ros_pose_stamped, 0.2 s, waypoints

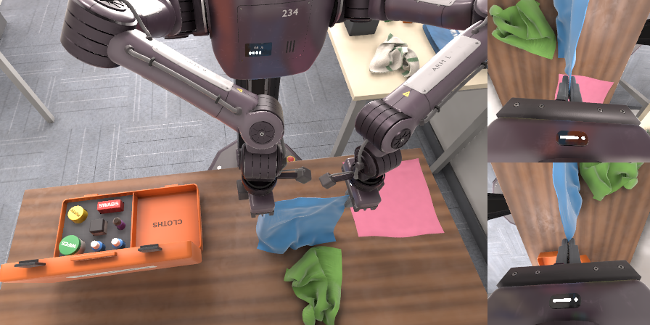R 475 -79 227, 1 0 -100, 100 0 1, 2. L 476 146 191, 0 0 -100, -100 1 0, 2. Base. Camera 770 -135 939, -50 5 -86, 12 99 -2
right_pose: {position: {x: 0.4751, y: -0.0790, z: 0.2273}, orientation: {x: 0.707, y: 0.707, z: 0.001, w: 0.003}}
right_gripper: {position: 0.0016}
left_pose: {position: {x: 0.4760, y: 0.1464, z: 0.1909}, orientation: {x: -0.704, y: 0.710, z: -0.001, w: 0.001}}
left_gripper: {position: 0.0019}
base: {forward: 0.0000, left: 0.0000, turn_left: 0.000}

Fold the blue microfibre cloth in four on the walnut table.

right_pose: {position: {x: 0.4590, y: -0.0790, z: 0.2126}, orientation: {x: 0.708, y: 0.706, z: 0.000, w: 0.001}}
right_gripper: {position: 0.0005}
left_pose: {position: {x: 0.4599, y: 0.1464, z: 0.1761}, orientation: {x: -0.704, y: 0.710, z: 0.000, w: 0.000}}
left_gripper: {position: 0.0004}
base: {forward: 0.0001, left: 0.0000, turn_left: 0.000}
